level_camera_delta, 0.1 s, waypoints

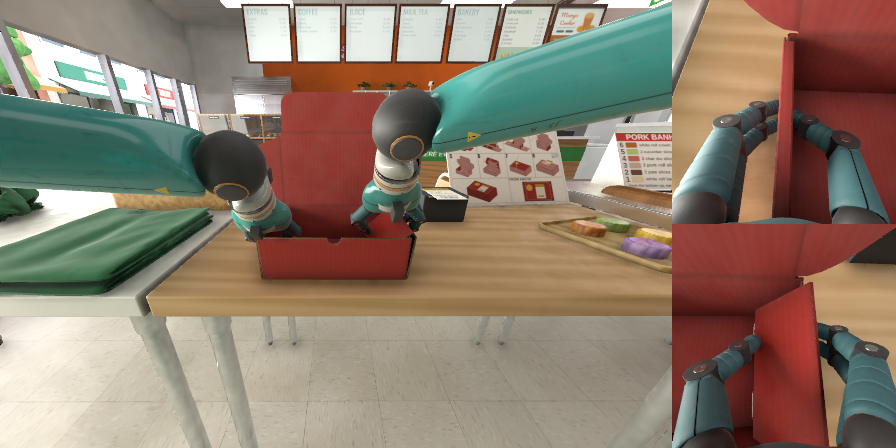R 97 174 413, 9 77 63, 99 -12 0, 56, tips 0 -35 145, 12 36 146, -12 40 146. L -122 198 415, -4 70 71, 100 5 1, 5, tips 0 13 145, 12 -9 146, -12 -8 147. Base. Head 0 22. Camera 227, 0 38 93, 100 0 0

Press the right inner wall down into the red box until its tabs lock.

R500503500505500489486t500508500i500493500m500493500 L499504499501500501495t500489495i500508497m500510496 B500500500 E500501
